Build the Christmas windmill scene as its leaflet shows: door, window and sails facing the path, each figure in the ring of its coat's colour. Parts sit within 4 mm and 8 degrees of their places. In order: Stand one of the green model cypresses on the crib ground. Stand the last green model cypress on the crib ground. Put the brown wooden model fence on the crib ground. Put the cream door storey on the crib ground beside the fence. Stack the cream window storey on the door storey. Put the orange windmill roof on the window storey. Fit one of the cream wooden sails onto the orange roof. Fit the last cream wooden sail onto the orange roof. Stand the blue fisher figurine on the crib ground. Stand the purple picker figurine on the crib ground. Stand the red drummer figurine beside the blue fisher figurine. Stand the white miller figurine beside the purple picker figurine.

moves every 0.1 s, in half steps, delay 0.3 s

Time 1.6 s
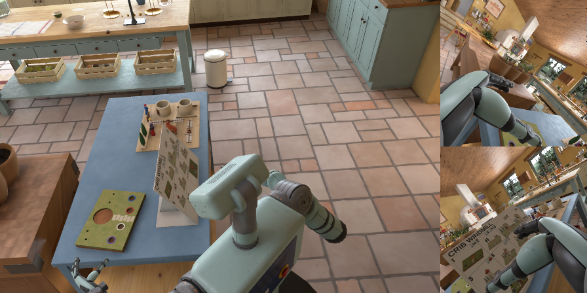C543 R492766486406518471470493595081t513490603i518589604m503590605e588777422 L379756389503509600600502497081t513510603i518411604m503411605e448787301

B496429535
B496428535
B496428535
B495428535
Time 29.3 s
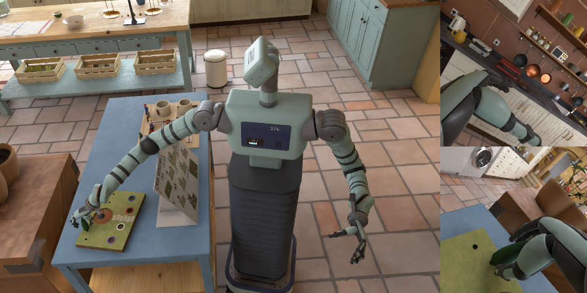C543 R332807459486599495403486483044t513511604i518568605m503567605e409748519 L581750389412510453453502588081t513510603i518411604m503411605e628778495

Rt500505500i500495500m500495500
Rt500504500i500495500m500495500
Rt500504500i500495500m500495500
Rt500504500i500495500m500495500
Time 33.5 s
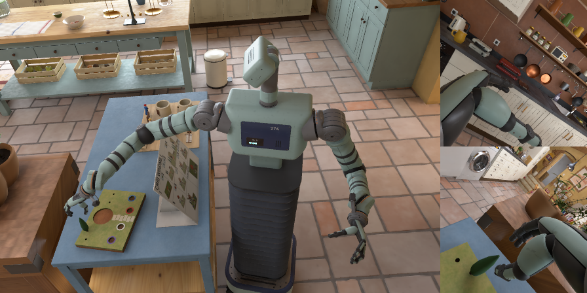C543 R333784460486599495403485483044t512511604i518568605m503568605e404737528 L581750389412510453453502588081t513510603i518411604m503411605e628777495

R536406553498500504500
R537414563500500504500
R534424573500502506500
R531434582500502506500
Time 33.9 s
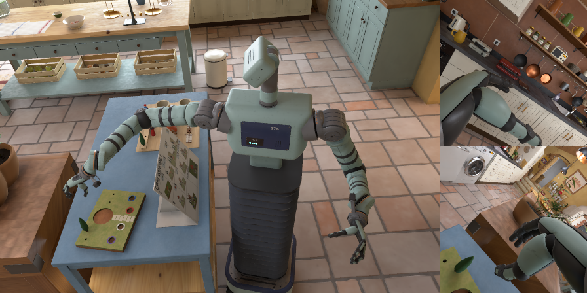C543 R340759469482598494403481483044t512511604i518568605m503568605e405723544 L581750389412510453453502588081t513510603i518411604m503411605e628777495

R528444592500502506500
R524454600500504506500t500499500
R521468605500504504500
R519482607500504504500
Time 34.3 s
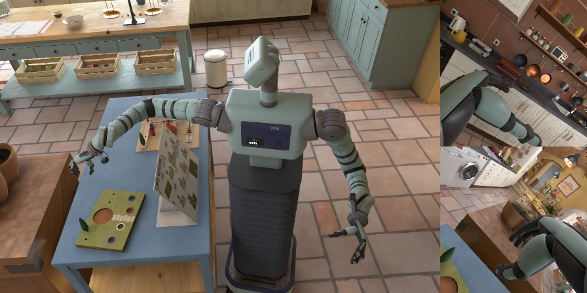C543 R347743485478597493404477484044t512511604i518568605m503568605e412724560 L582750389412509453453502588081t513510603i518411604m503411605e628777495

R515492609
R513500609502502502500e566546545
R511510609502502502500e567564529
R509520608502504502500m500501500
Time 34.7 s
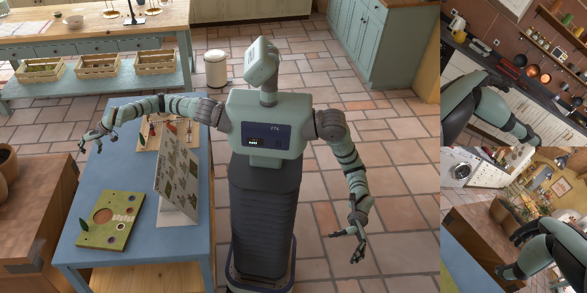C543 R351738506474596493405473486045t512511604i518568605m503568605e422729571 L582750389412509453453503588081t513510603i518411604m503411605e628777495

R509528606
R508532604
R510538600502502498500
R512544597
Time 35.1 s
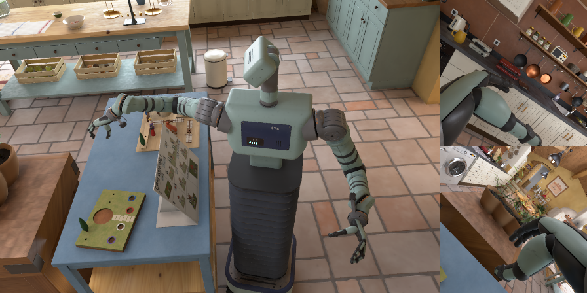C543 R354740530472596494405472487045t512510604i518568605m503568605e437740579 L582750389412509453453503588081t513510603i518411604m503411605e628777495

R512548595502502498500e551526506
R513552591502502496500e544524502
R515556587502502496500e542520501
R519558585502502496500e540518499
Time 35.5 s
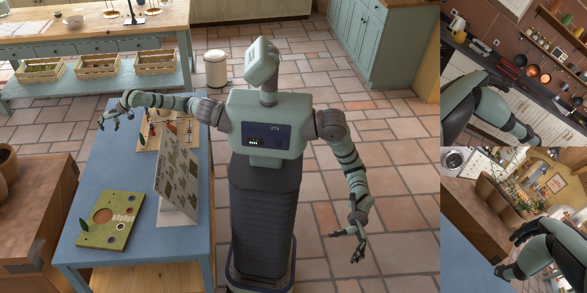C543 R356749553473596495405473487046t512510604i518568605m503569605e451745584 L582750390412509453453503588081t513510603i518411604m503411605e628777495

R523560580504502496500
R526566576
R530568574502502496500
R534570567
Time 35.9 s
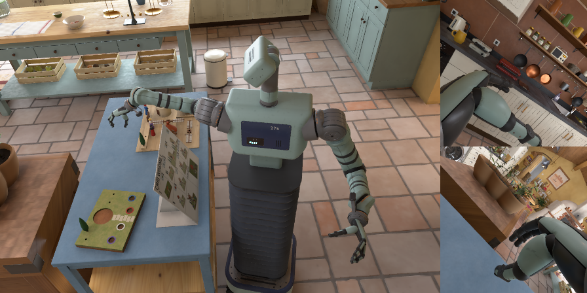C543 R360762574476597496404475488046t512510604i518568605m503569605e461750584 L582750390412509453453503588081t513510603i518411604m503411605e628777495

R537570559502500498500e527526486
R536568549502500498500
R527554532
R517538517
